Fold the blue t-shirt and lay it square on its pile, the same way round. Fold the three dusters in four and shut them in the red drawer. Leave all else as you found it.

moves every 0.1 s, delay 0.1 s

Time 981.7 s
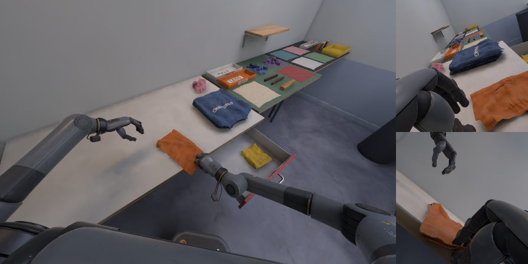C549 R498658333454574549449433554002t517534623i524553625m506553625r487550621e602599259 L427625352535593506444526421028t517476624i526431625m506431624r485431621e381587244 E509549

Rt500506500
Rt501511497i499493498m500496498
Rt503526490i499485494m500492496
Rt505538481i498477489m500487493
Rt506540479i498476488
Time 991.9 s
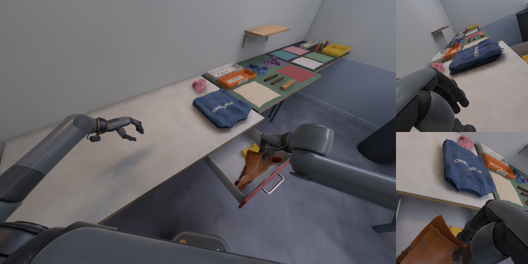C549 R565619322500599490496510599000t515537624i524549625m506550625r487547621e628555236 L427625352535593506444526421028t517476624i526431625m506431624r485431621e380587244 E509549

hold
R500499500
hold
R499499500
hold
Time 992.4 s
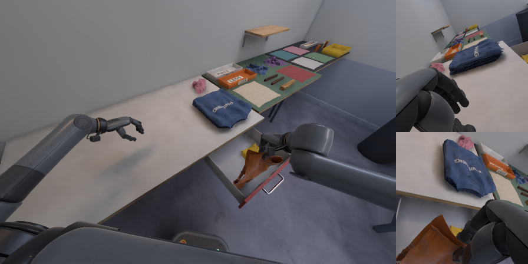C549 R565619322500599490496510599000t515537624i524549625m506550625r487547621e628555236 L427625352535593506444526421028t517476624i526431625m506431624r485431621e380587244 E509549

hold
hold
hold
hold
R501508505501499500500
R502516511502497500500
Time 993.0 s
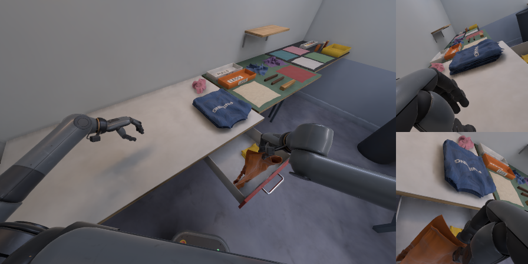C549 R564619322500599490496510599000t515537624i524549625m506550625r487547621e628556236 L427625352535593506444526421028t517476624i526431625m506431624r485431621e381587244 E509549

R501519513502496500500
R499518513502497500500
R495517513503496500500
R492516513503494500500
R490514514503494501500
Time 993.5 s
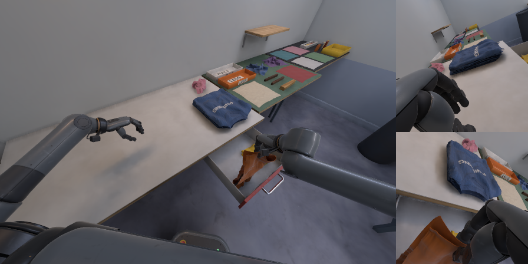C549 R564628328501600494490506599000t515537624i524549625m506550625r487547621e626565240 L427625352535593506444526421028t517476624i526431625m506431624r485431621e380587244 E509549

R489513515503494501500
R488514514503494501500
R487514514504494500500
R487515514504494500500
R488515514503494501500
